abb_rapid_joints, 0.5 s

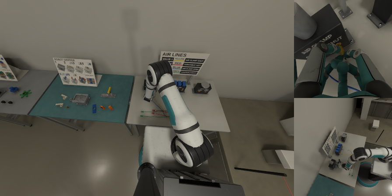R joints -30 62 108 47 -41 156, 632 187 53, 74 -13 -66, -67 -12 -73, 26, tips 0 -23 145, 10 3 144, -10 -14 110, 13 -19 86, -10 2 144. Torso joints 889. Base. Camera 10 195 940, 51 4 -86, 9 -100 0
MoveAbsJ [-29.6,61.6,107.6,47.2,-41.0,156.1], vmax, fine, tool0;
g_MoveTo 26.5;
Set_thumb [0.0,-23.3,144.5];
Set_index [10.5,2.8,144.0];
Set_middle [-10.0,-14.3,110.4];
Set_ring [13.4,-18.8,86.3];
Set_little [-9.6,1.9,143.6];
Set_torso [889.3];
Set_base [0.0,0.0,0.0];

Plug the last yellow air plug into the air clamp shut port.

MoveAbsJ [-29.8,64.9,106.6,42.1,-50.2,160.8], vmax, fine, tool0;
g_MoveTo 28.4;
Set_thumb [0.0,-23.9,145.1];
Set_index [-2.5,1.3,136.9];
Set_middle [-13.1,-17.8,100.8];
Set_ring [12.3,-17.1,93.6];
Set_little [4.3,1.4,135.8];
Set_base [0.1,0.0,0.0];
